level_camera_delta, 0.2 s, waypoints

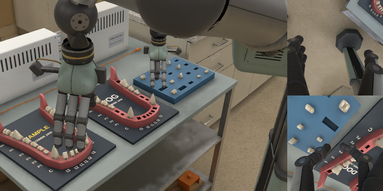R 93 777 1381, 1 100 3, 4 3 -100, 19, tips 0 -19 145, 23 103 129, 0 18 146, -23 102 129. L -107 479 642, 0 100 0, 18 0 98, 126, tips 0 76 145, 23 -74 147, 0 -74 147, -23 -74 147. Base. Camera 882, 3 54 84, 100 -5 0

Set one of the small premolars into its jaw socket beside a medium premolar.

R515500512499482500501t500500500i500500501m500500500r500500500 L500500500500500500500 B500500500
